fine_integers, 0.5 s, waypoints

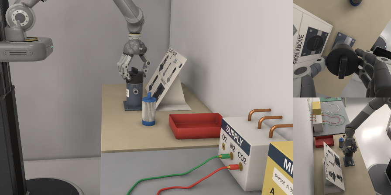R 577 11 173, 0 0 -100, -93 -37 0, 83, tips 0 -53 176, 30 45 177, 0 54 178, -30 45 178. Base. Camera 430 -1439 508, 14 94 -30, 99 -14 2
57728,1135,17347,-26003,17620,2,8335,0,-5299,17582,3034,4489,17748,0,5366,17811,-3034,4509,17762,0,0,0

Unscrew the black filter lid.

57566,1069,17463,-31313,2806,1,6835,0,-4413,17526,3034,4285,17758,0,4512,17764,-3034,4258,17771,0,0,0
